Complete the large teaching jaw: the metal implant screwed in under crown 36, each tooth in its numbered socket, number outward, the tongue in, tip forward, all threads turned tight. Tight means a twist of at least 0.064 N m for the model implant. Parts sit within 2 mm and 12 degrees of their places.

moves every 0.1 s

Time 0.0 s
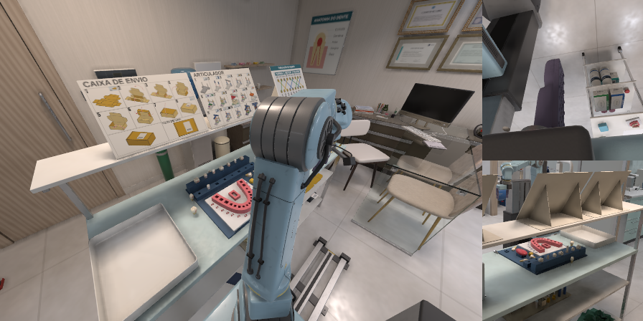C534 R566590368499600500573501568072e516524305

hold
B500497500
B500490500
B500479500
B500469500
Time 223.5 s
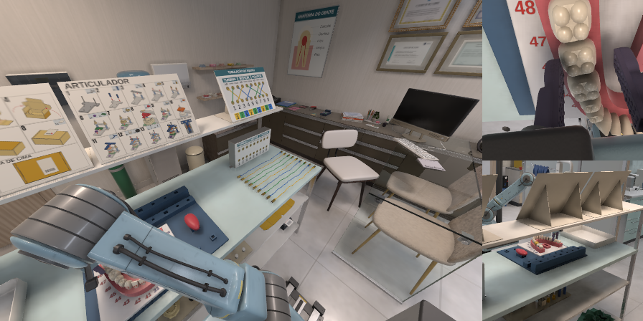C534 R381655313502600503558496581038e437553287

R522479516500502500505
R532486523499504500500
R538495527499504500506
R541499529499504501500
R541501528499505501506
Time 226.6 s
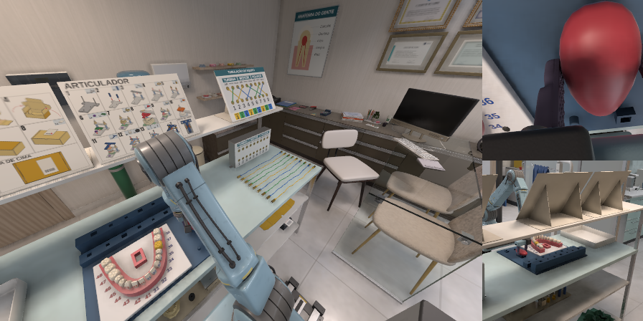C534 R435665362500600501573499568054e458547323

R500500500500500500460
R500500500500500500460
R500500500500500500490
R500500500500500500490
R500500500500500500490
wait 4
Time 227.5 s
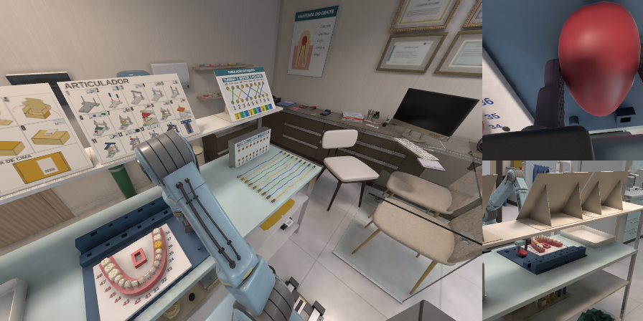C534 R435665362500600501573499568052e458547323

R500492500
R498484498
R490482491
R480483482
R470482474499500500500
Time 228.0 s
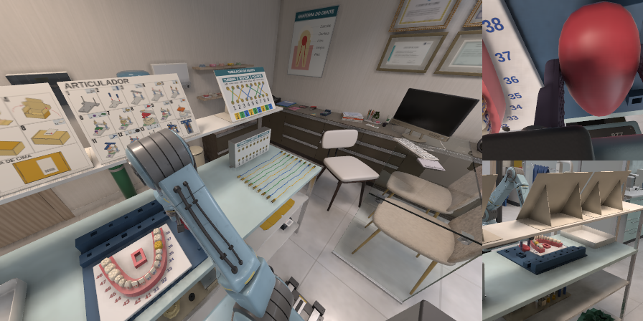C534 R429657357500600501573499568052e459543316

R465482468
R462482466499501500500
R462481466
R463482467
R462483466
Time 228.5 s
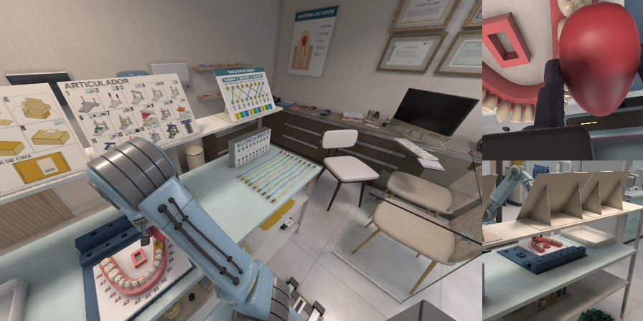C534 R410648340500600500574500567052e455541302

R461489465499501500500
R462497466
R471514474
R481527484500500500500
R490528492
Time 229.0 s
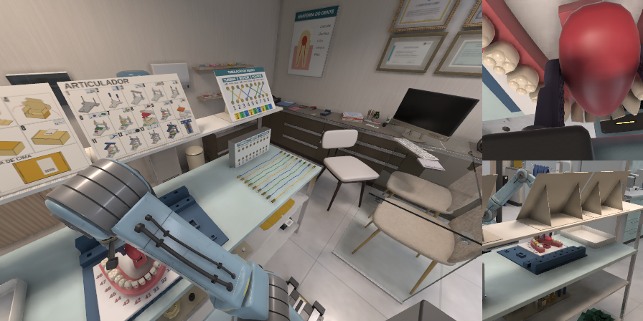C534 R393653324501600499575500567052e445546294

R497521497
R501511500
hold
hold
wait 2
R500500499
